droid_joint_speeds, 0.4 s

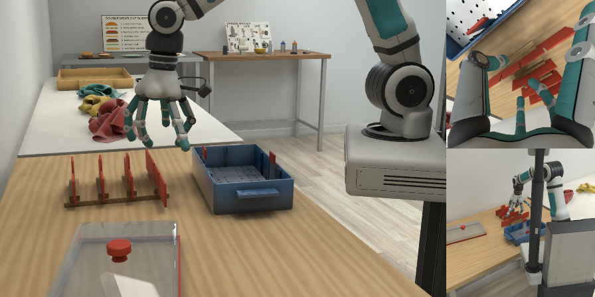R joints -18 16 106 1 52 -10, 557 173 995, 9 5 -99, 88 46 10, 70, tips 0 -46 147, 112 -36 130, 14 19 147, -35 48 147, -112 -36 129. Torso joints 632. Base. Camera 196 1197 1262, 20 -94 -26, -98 -21 0

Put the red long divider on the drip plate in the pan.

[0.00, 0.04, 0.00, 0.00, -0.05, 0.00, 0.71, 0.000, 0.035, 0.000, 0.000, 0.000, 0.000, 0.000, 0.000, 0.000, 0.021, -0.027, 0.000, 0.000, 0.000, 0.000, 0.000, 0.000, 0.000, 0.000]
